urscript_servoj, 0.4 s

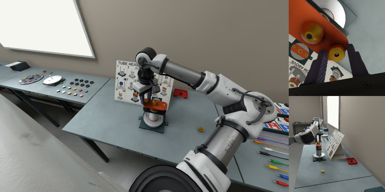R joints 30 102 -68 120 -69 102 -154, 567 205 182, 1 0 -100, -93 37 -1, 35. Torso joints 599. Base. Camera 243 39 546, 65 35 -68, 47 -88 0
servoj([0.5223, 1.7814, -1.1931, 2.0861, -1.2005, 1.7831, -2.6947])
rq_move(173)
set_torso([0.599])
set_base([0.000, 0.000, 0.0000])

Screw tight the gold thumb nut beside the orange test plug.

servoj([0.5251, 1.7880, -1.1972, 2.0863, -1.1972, 1.7765, -2.6490])
rq_move(255)
